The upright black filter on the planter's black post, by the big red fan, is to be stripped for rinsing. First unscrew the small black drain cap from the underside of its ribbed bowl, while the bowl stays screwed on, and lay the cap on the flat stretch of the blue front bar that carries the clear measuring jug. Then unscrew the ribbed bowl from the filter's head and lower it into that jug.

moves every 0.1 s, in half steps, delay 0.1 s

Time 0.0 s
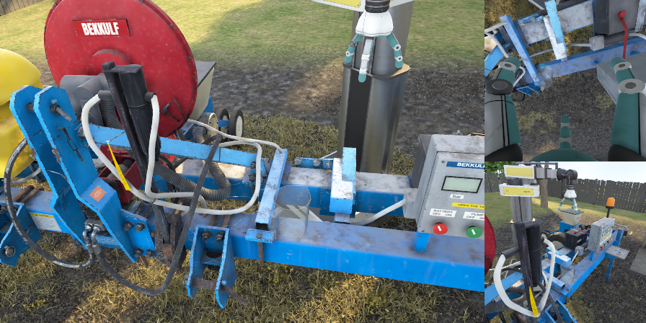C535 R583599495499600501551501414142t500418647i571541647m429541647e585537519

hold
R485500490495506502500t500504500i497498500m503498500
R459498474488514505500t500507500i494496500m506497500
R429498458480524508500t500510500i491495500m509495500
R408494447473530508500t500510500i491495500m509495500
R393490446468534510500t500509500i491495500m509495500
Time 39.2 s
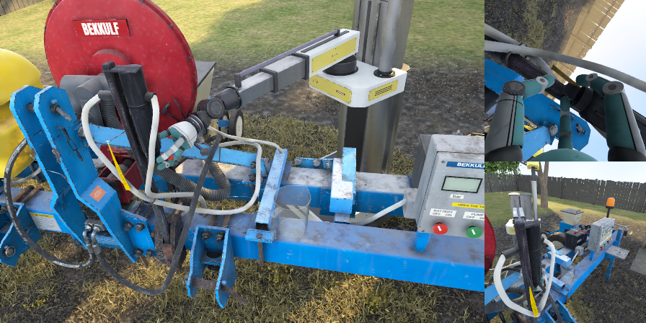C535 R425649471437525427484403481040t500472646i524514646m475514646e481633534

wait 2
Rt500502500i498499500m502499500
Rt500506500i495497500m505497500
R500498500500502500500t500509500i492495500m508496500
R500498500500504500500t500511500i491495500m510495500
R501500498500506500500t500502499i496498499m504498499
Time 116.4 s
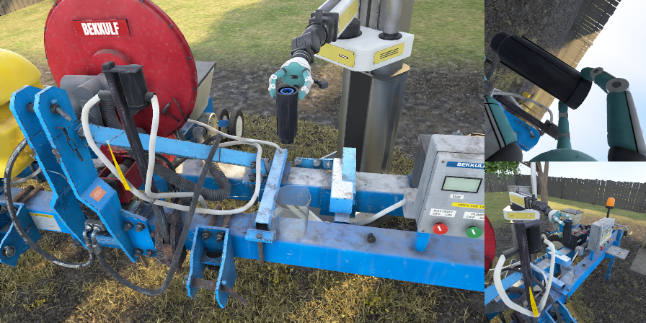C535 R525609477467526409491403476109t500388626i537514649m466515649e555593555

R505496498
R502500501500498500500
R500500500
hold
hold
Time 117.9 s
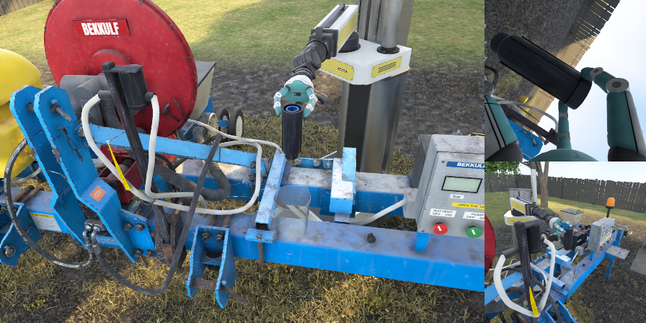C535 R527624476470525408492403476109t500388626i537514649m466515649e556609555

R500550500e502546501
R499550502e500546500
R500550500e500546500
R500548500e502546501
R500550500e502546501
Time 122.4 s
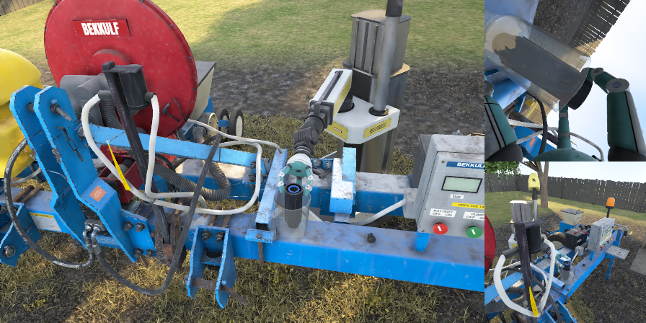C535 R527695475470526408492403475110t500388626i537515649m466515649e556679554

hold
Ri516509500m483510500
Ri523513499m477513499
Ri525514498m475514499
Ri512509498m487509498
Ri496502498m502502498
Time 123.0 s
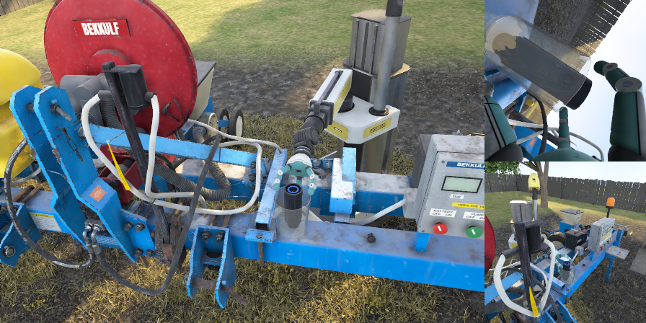C535 R527695475470526408492404475142t500388626i559528648m443528648e556679554

Ri489499499m508499499
Rm508498499
Ri494499500
hold
hold
Rm501500500
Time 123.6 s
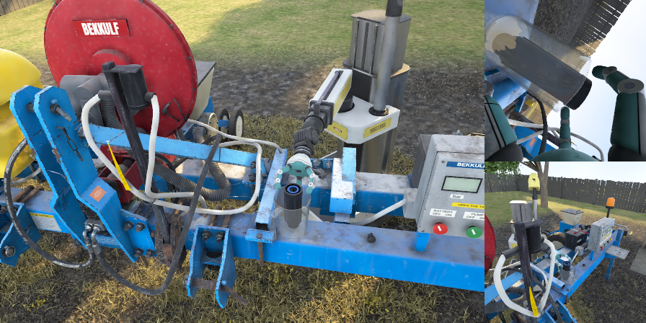C535 R527695475470526408492404475132t500388626i548527647m452527647e556679554

hold
Ri500500499
R500498500
R500492500e502490501
R500480500e502478501
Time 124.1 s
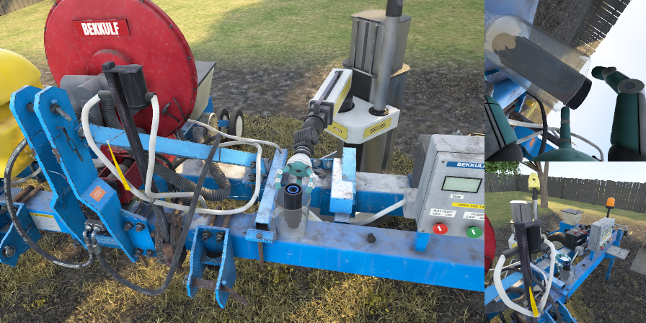C535 R527694475470526408492403475131t500388626i547527646m453527647e556678554

R500466500e502466501
R500456500e502458501
R500446500e501454503
R499440502e503454504
R499442502e501454503
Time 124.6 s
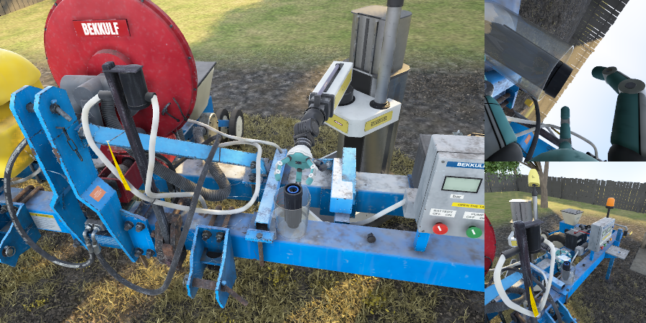C535 R527683475470525408492403476131t500388626i547527646m453527647e556667555

R500448500e502454501
R500452500e501454498
R500450500e502454501
R500448500e502454501
R500450500e502454501
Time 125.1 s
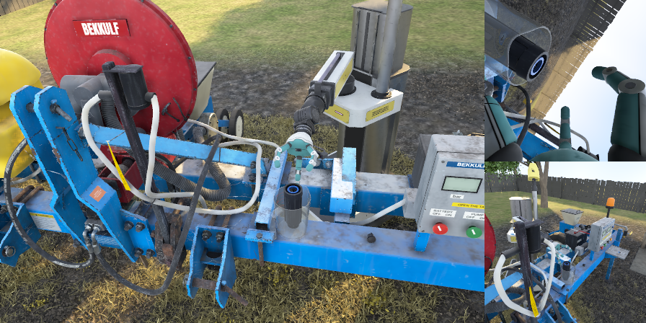C535 R527670475470525408492403477131t500388626i547527646m453527647e556655555

R500448500e502454501
R500448500e502454501
R500448500e502454501
R500452500e502454501
R500450500e502454501
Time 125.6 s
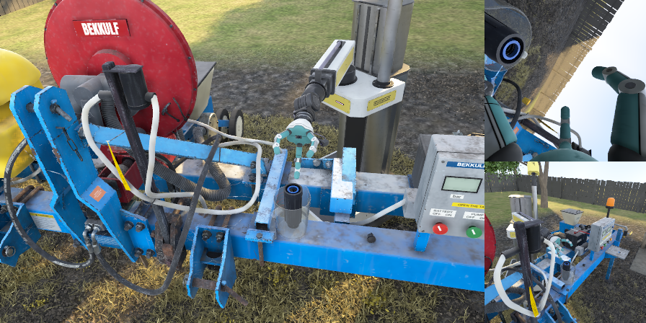C535 R527659475470525408492403477131t500388626i547527646m453527647e556645555

R500450500e502454501
R500454500e500454500
R500464500e501456498
R500476500e500470500
Re500488500
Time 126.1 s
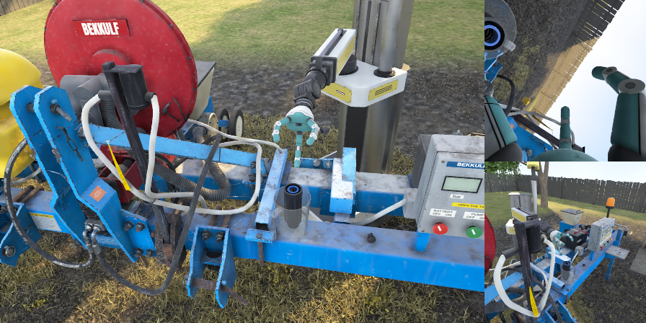C535 R527648475470526408492404475131t500388626i547527646m453527647e556633554

hold
hold
hold
hold
hold
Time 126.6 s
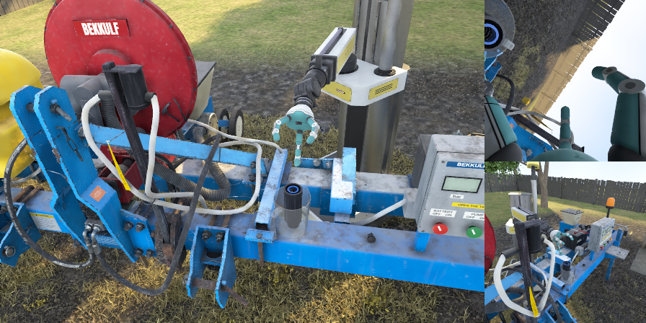C535 R527647475470526408492404475131t500388626i547527646m453527647e556631554

hold
hold
hold
hold
hold
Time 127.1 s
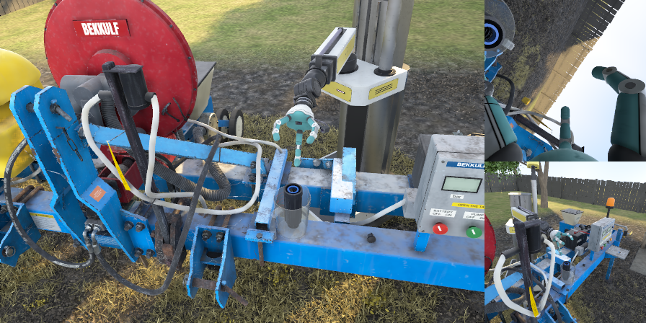C535 R527647475470526408492404475131t500388626i547527646m453527647e556631554

done
